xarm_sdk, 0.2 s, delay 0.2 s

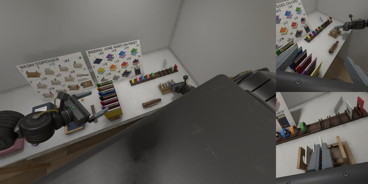R 406 -516 881, 84 -7 -53, -16 -98 -12, 3. L 378 26 1159, 29 -80 -53, -95 -30 -6, 110. Base. Camera 108 -34 1607, 43 -25 -87, -50 -87 0
right.set_servo_cartesian([405.8, -516.0, 881.3, -167.2, -56.8, -19.9])
right.set_gripper_position(23)
left.set_servo_cartesian([378.4, 25.9, 1158.8, -173.0, -57.9, -78.5])
left.set_gripper_position(850)
base.move(0.0, 0.0, 0.0)

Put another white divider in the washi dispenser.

right.set_servo_cartesian([405.9, -515.9, 876.8, -167.3, -56.8, -19.8])
right.set_gripper_position(0)
left.set_servo_cartesian([378.1, 26.1, 1158.9, -173.0, -57.9, -78.5])
